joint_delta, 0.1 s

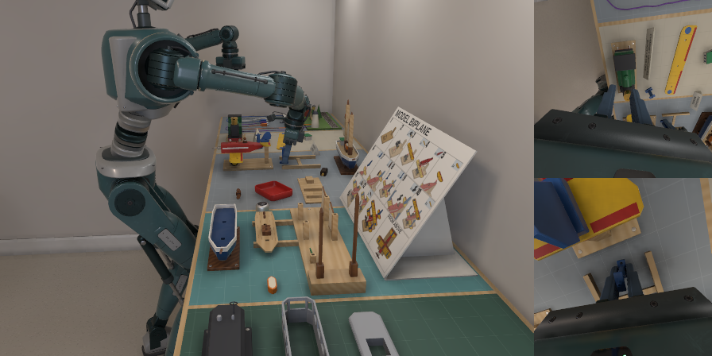R joints 78 12 -101 69 97 -75 -99, 469 -17 16, -21 10 -97, 43 90 0, 13. L joints 79 74 -65 115 93 -104 94, 385 349 231, -1 0 -100, 80 -59 0, 26. Torso joints 381. Base. Camera -113 -1417 500, 32 88 -34, 94 -35 -2

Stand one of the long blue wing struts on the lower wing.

R503502502504501497502496 B500500500
